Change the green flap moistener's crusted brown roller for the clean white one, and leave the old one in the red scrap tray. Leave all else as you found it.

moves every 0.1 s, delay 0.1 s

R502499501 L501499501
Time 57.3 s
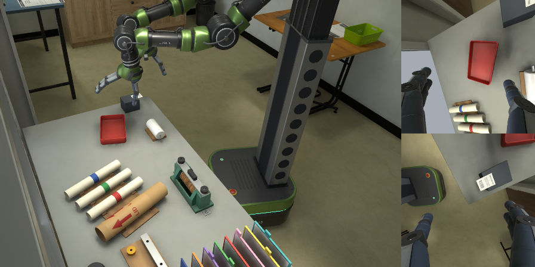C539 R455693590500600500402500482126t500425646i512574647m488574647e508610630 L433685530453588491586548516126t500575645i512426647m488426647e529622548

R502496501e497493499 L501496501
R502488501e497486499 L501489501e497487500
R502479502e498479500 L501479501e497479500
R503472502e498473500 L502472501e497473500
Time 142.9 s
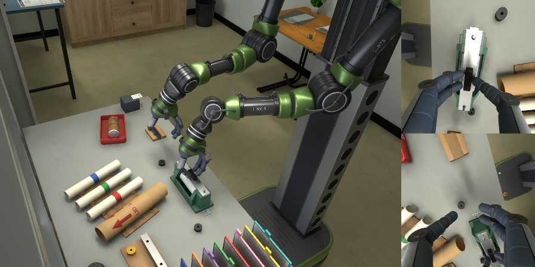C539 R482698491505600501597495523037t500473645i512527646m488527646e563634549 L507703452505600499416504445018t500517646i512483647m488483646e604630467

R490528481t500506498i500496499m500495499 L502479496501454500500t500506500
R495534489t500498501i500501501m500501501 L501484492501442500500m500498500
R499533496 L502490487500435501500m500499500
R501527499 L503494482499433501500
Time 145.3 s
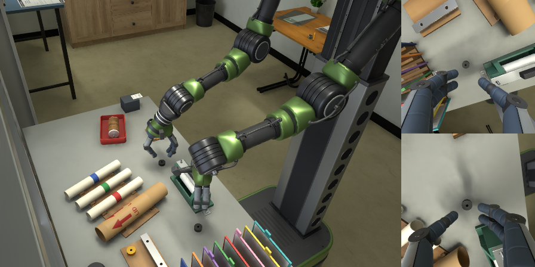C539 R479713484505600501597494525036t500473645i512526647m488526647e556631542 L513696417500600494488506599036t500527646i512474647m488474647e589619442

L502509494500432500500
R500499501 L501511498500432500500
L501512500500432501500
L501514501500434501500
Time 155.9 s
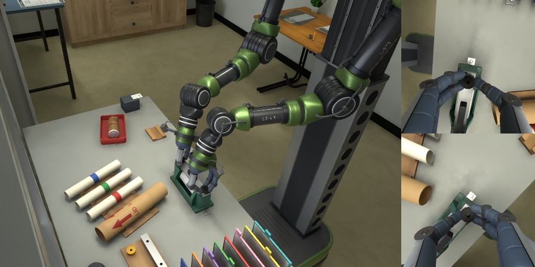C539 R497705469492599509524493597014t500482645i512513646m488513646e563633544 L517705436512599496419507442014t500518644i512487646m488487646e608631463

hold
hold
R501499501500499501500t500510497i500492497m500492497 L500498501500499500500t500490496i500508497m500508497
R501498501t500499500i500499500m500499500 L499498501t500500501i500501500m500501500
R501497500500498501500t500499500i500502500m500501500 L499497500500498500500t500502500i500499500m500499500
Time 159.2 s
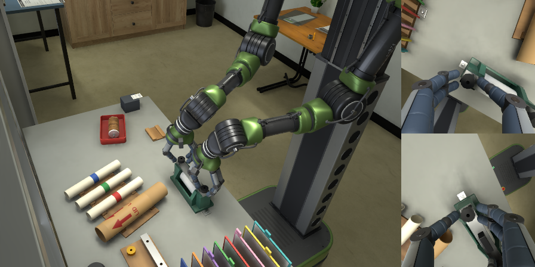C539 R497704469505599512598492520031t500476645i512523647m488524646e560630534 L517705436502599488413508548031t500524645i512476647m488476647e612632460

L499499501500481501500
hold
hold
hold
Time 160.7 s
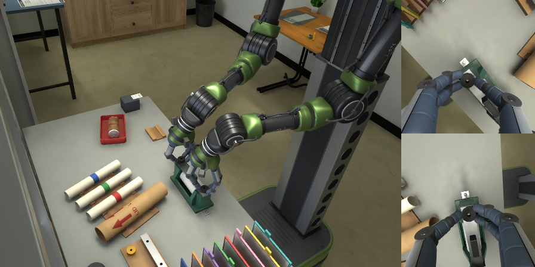C539 R497704469501599513589493545018t500481645i512516647m488517646e562631538 L517704437505599489403507523018t500518645i512483647m488483647e614633462

R500500502500550500500t500509497i500494497m500495498 L502500501500550500500t500488495i500510496m500508496
R500499501500565500500t500517493i500488495m500490496 L502500501500565500500t500481491i500514494m500512494
R500499502500574501500t500523489i500484493m500484493 L502499500501574501500t500483492i500512495m500511495
R500499502501578501500t500521490i500485494m500486494 L502499500501578501500t500482492i500513495m500512495
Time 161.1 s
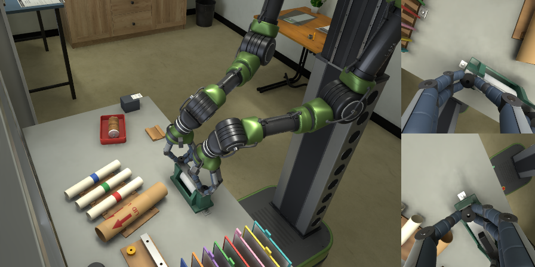C539 R497704469508599510600492502016t500482645i512514646m488516646e559629533 L517705437500599487423508563015t500518645i512485646m488486646e611632460

R501498502501579501500t500520491m500486494 L502498500501580501500t500481492i500514494m500514495
R501498502501580500500 L502498499501580500500
R501498502501580500500 L501498499501580500500
R501498502501580500500 L501498499501580499500
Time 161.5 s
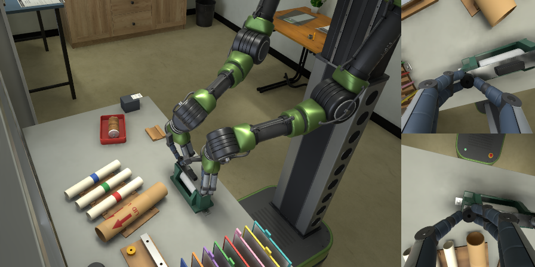C539 R497705469512599501565492424014t500483644i512514646m488515646e551622522 L517705437489599492499508600014t500517644i512485646m488486646e602628454

R502498502501579500500 L500498499501580499500
R502498502500579500500 L500498499500580499500
R502498501500580500500 L500498499500580499500
R502498501500580499500 L500498499500580499500
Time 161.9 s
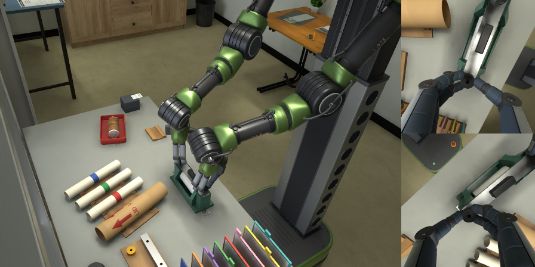C539 R497705469508599491482493402014t500483644i512514646m488515646e543617519 L517705436487599504577508563014t500517644i512486646m488486646e588621451

R502498501499580499500 L499498499499580499500
R502498501499580499500 L499498500499580500500
R502498500499580500500 L499498500499580500500
R501498500499580500500 L499498501499580500500
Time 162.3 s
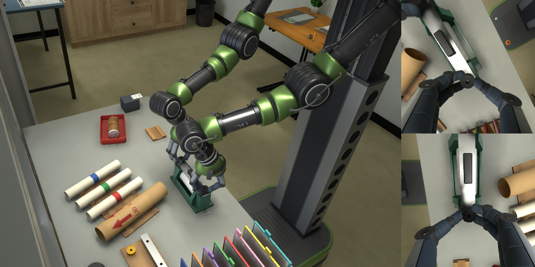C539 R498705469498599488413492452014t500483644i512514646m488515646e542620525 L517705436495599513598508480014t500517644i512486646m488486646e581616453

R501498500499580500500 L499498501498580500500
R501498500498580500500 L499498501498581501500
R501498500498581500500 L499498502498581501500
R501498500498581501500 L499498502498581501500
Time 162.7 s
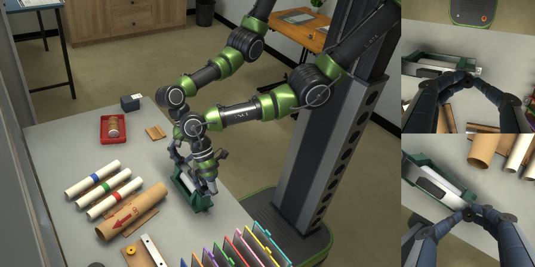C539 R498705469489599495408492537014t500483644i512514646m488515646e550627535 L517705436506599513546509412014t500517644i512486646m488486646e587621459

R500498500498581501500 L500498502499580501500
R500498501498579502500 L500498503499579502500
R500498500498570502500 L500498502499570502500
R500498500498558502500 L500498502499558503500
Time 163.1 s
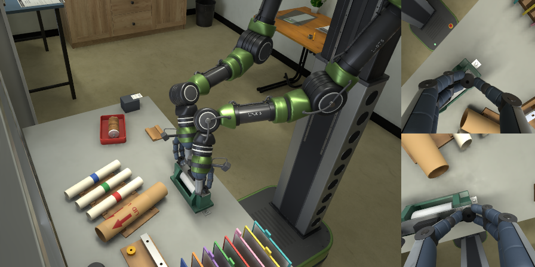C539 R497705469489599506472491596014t500483644i512514646m488515646e560632542 L517705436514599504460510409014t500517644i512486646m488486646e600628463

R501498500498537502500 L500498502499538502500
R501498501498520502500 L500498501499520502500
hold
hold
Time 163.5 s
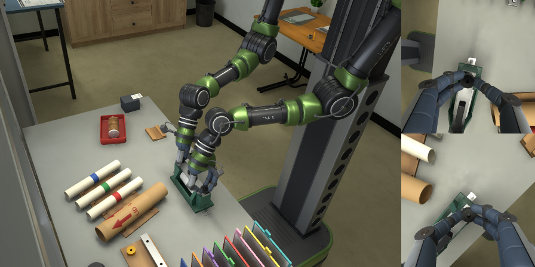C539 R497705469492599510523492597014t500483644i512514646m488515646e563633544 L516705436513599496420508441014t500517644i512485646m488486646e607631463

hold
Lt500484493i500513495m500512495
Lt500487495i500510496m500509496
L501498501
L501497502m500510496
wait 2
Lt500486495i500511496m500511496
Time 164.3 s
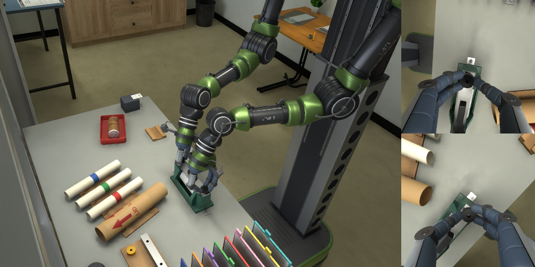C539 R497705469492599510525493597014t500483644i512514646m488515646e564633544 L516705436512599496419507442015t500517644i512485646m488485646e608631463

Lt500484493i500513495m500512495
Lt500482492i500515494m500514494
Lt500481492
Rt500510497i500493498m500493498 Lt500490496i500508497m500507497
R502497501500499500500t500499500i500499500m500499500 Lt500501500i500499500m500500501
R502498501500498500500t500499500i500501500m500501500 L501497501500499500500t500502500i500498500m500498500
Rt500498500i500503500m500503500 L501497501500498500500t500503500i500497500m500497500
R501498500500490501500t500498500i500504500m500504500 L501498500500490500500t500503500i500496500m500496500
R501498500500476501500t500496500i500508500m500506500 L501499500500477500500t500505500i500494500m500494500
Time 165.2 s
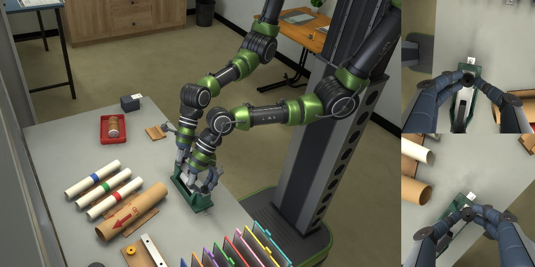C539 R497705469492599510524492597019t500480645i512515646m488516646e563633544 L516704437512599496419507441020t500519645i512482646m488484646e608631463

R501499501500458500500t500495500i500508500m500505500 L501500499500459500500i500494500m500494500
R501499501500442500500i500505500m500504500 L501500499500442499500i500496500
R501499501500430499500t500499500 L501500499500430499500t500501501i500499500
R500499501499424499500 L501499499499424499500
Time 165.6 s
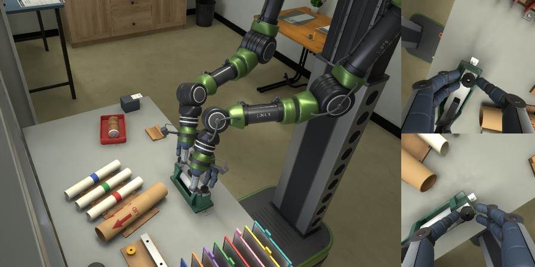C539 R498705469488599507487491599030t500475645i512523646m488522646e562633544 L517704437513599502446508416030t500524645i512477646m488478646e603629463

R500499501499422499500 L501498498499422500500
R501499501499422499500m500501500 L502498498499422499500
R501498501499422499500 L503498499499422499500
R502498501500421499500 L503498499499422499500
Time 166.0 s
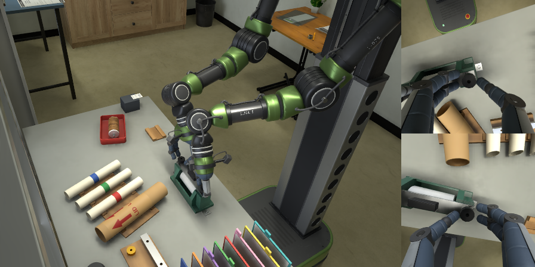C539 R497705469487599496417492554030t500476645i512523646m488523646e553629538 L517705437507599511529509405031t500524646i512477646m488477646e590623460

R501498501501421499500 L503498499499421499500
R501498501501421499500 L503498500500421499500
R501498501501422499500 L504498500500422499500
R501498501501422499500 L504499500500422499500
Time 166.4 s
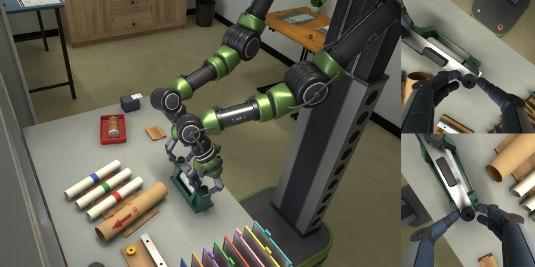C539 R497705469495599488405491470031t500476645i512523646m488523646e544622528 L517705437497599513592508462031t500524646i512477646m488477646e581617455

R501498500501422499500 L504499501500422499500
R501498500502421499500 L503499501501422499500
R501498500502421500500 L503499502501422499500
R501498500501421500500 L502498502501421500500
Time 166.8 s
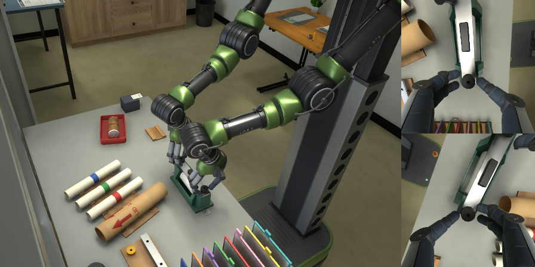C539 R497705469507599489462492408031t500476645i512523646m488523646e541617519 L517705436489599505588508546031t500524646i512477646m488477646e586619451

R501499501501421500500 L502498503501421500500
R500499501501421500500 L501498503501421500500
R501499501501422501500 L501499503501421500500
R501499500501422501500 L500499503501422500500
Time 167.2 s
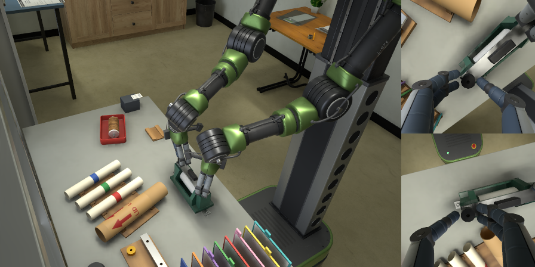C539 R497705469513599498548492412031t500476645i512523646m488523646e548620520 L517704436489599494520508598031t500524646i512477646m488477646e598626453

R501499500500422501500 L500499503501422501500
R501499500500421500500 L499499502500422501500
R501499501500427501500 L499499502500427501500
R501499501500436501500 L499499502500436501500
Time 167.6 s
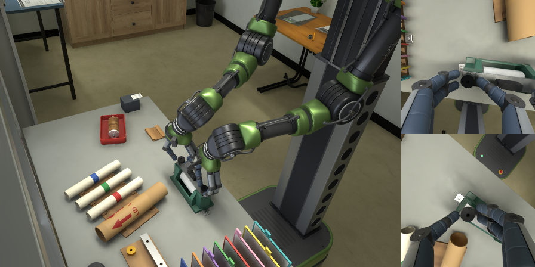C539 R497705469510599509598492481031t500476645i512523646m488523646e557627530 L517704437498599488438508578031t500524646i512477646m488477646e610631458

R500499501500453501500 L498499502500453502500
R500499500499472501500 L499499502500472502500
hold
hold
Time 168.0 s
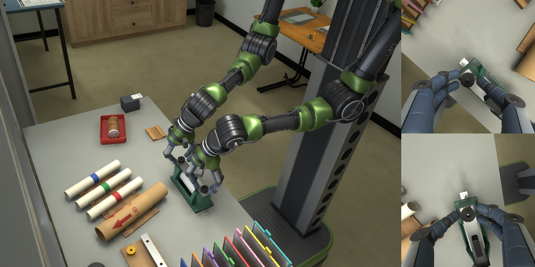C539 R497704469502599513591493540031t500476645i512523646m488523646e562631537 L516704437504599489405507529031t500524646i512477646m488477646e613633461

hold
hold
hold
hold
L502500500
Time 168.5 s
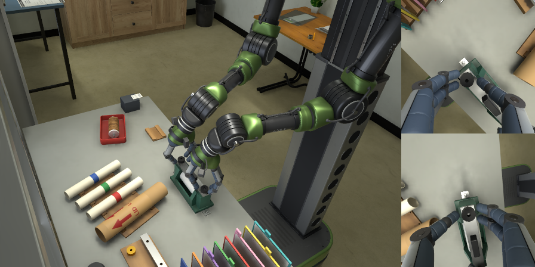C539 R497704469501599512590493543031t500476645i512523646m488523646e562631538 L516704437504599489404506526031t500524646i512477646m488477646e614633462

L502501500
hold
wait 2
Rt500503500i500496500m500497500 L501499501500499499500t500495500i500504500m500503500
R500499501500499500500t500504500i500495500m500496500 Li500505500m500504500
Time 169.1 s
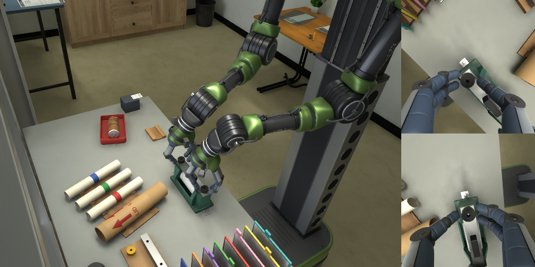C539 R497704469501599512590493543031t500476645i512523646m488523646e562631538 L517705437504599489404507526031t500524646i512477646m488477646e614633462

R500499501500498500500 L500498500500498500500t500494500
R500499500500497500500t500504500i500495500m500496500 L500499500500498500500t500494500i500505500m500504500
R501499500t500504500i500495500m500496500 L500499500500497500500t500499499i500505500m500504500
R501499500500500500500t500504500i500495500m500496500 L501499500500500500500t500500499i500505500m500504500
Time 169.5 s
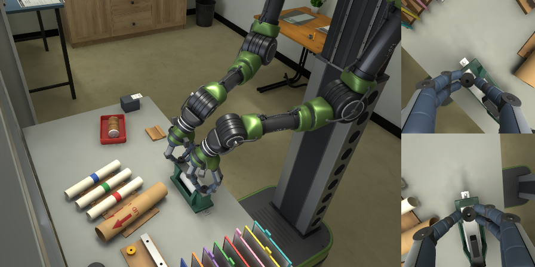C539 R497704469501599512589493545021t500480645i512518647m488519646e562631538 L517705437504599489403507524020t500518646i512482647m488481646e614633462

R501499501500513500500t500499500i500501500m500496500 L502499501500513500500i500500499m500504501
R501499501500530500500i500501499m500496500 L502499501500530500500i500499500m500504500
R500500501500550500500t500504499i500496499m500498500 L502500501500550500500t500496499i500504499m500501499
R499500501500565500500t500513496i500490497m500494498 L502500500500565500500t500488496i500510497m500506497
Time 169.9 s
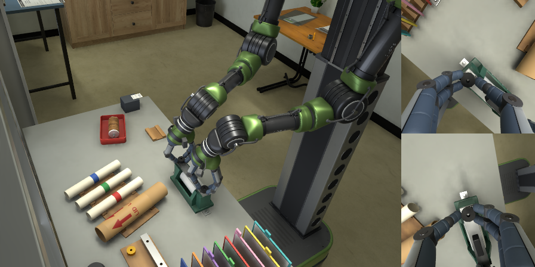C539 R497704469504599512596493528020t500479645i512517646m488516647e562631537 L517705437503599488409508540020t500520645i512482647m488485647e613633461

R499499502501574501500t500515495i500489497m500493497 L502499500501574501500t500486495i500511496m500506497
R500499502501578501500t500512496i500492498 L502499500501579501500t500485494i500510496m500507497
R500499502501579501500t500513495i500491497m500491497 L501499500501580501500t500484494i500512496m500509497
R501498502501580501500t500515494i500489496m500490496 L501498500501580501500t500483493i500513495m500511496
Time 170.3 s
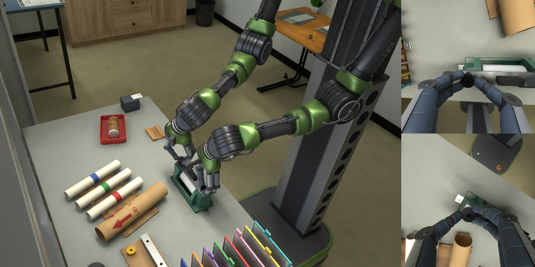C539 R497705469512599505586492450017t500482645i512515646m488516646e555626527 L517705437493599489467508594016t500518645i512485646m488485646e608631457

R501499502500580501500t500517493i500487495m500488495 L501498499501580500500t500481492i500515494m500512495
R501499502500580500500t500519492i500486494m500486494 L501498499501580499500i500516494m500513495
R501498502500579500500t500521491i500485494m500485494 L500498499501580499500
R502498502500579499500 L500498500500579499500
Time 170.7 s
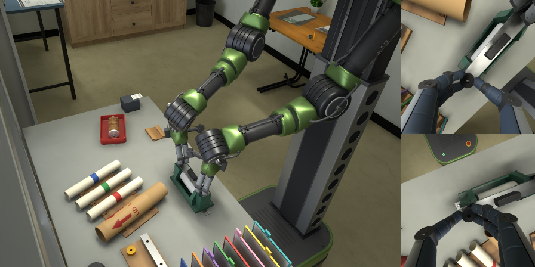C539 R497705469510599494515493401016t500482645i512514646m488516646e546619519 L517705437487599499552508585015t500517644i512485646m488486645e595625452

R502498502500579499500t500520491 L500498500500579499500
R502498501500580499500 L500498500499580499500
R502498501499580500500 L500498500499580499500
R502498500499580500500 L499498501499581499500
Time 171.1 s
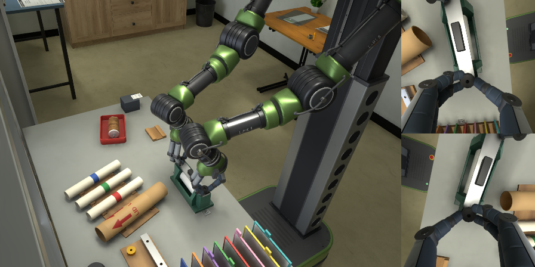C539 R498705469502599489433493426015t500483645i512514646m488516646e541617521 L517705436491599510599508514015t500517644i512485646m488486645e584617451

R502498500498580500500 L499498501499580500500
R502498500498580500500 L499498501499581500500
R501498500498581500500 L500498502499581500500
R501498500498581500500 L500498502498581500500
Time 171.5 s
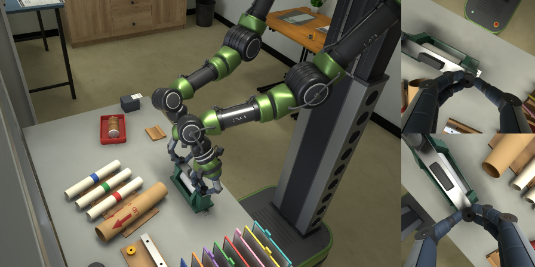C539 R498705469491599492400492505015t500483645i512514646m488516646e546624530 L517705436502599514573509432015t500517644i512485646m488486645e582618456

R501498500498581500500 L500498503498580501500
R501498500498581501500 L500498503498580501500
R500498500498580501500 L501498503499580501500
R500498500498579502500 L501498503499579502500
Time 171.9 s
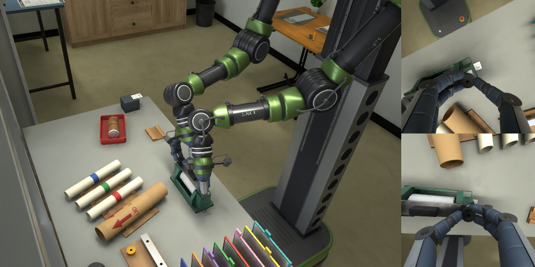C539 R498705469488599502442491581015t500482645i512514646m488516646e555630540 L517705436512599508492509401015t500517644i512485646m488486645e593625461

R500498500498570502500 L501498503499571502500
R500498500497558502500 L501498502499558502500
R501498500497538502500 L501498502499538502500
L501498501499520502500
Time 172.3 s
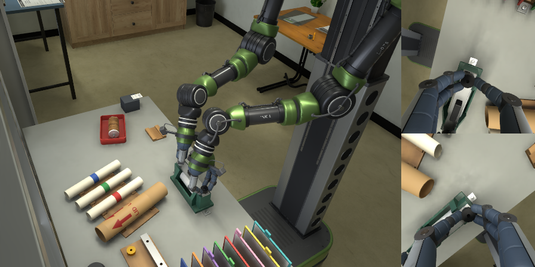C539 R497705469492599510513491599015t500482645i512514646m488515646e562633544 L516705436514599498426509433015t500518644i512486646m488486645e605630463

hold
hold
hold
R501498500500500501500
hold
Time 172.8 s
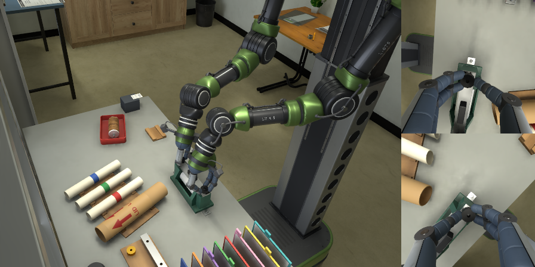C539 R497705469492599509524493597015t500482645i512514646m488515646e563633544 L516705436512599496419507442015t500517644i512485646m488486645e608631463

hold
hold
Rt500510496i500493497m500492497 Lt500490496i500508497m500506498
R501498501500499501500t500499500i500499500m500499500 L501498501500499500500t500501500i500501500m500501500
R501498501500498501500t500498500i500501500m500501500 L501498501500498500500t500502500i500499500m500499500
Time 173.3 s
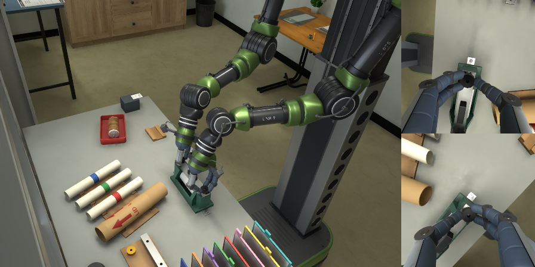C539 R497705469492599510525492597016t500482645i512514646m488516646e563633544 L516705436512599496419507442015t500518644i512485646m488486646e608631463

R501498500499495501500t500498500i500503500m500503500 L501498500500496500500t500502500i500497500m500497500
R501498500499484500500t500498500i500504500m500504500 L501499500500484500500t500503500i500496500m500496500
R501499501500469500500t500496500i500508500m500506500 L501499499500469500500t500504500i500493500m500494500
R501499501500450500500t500495500 L501499500500450500500t500505500m500494500
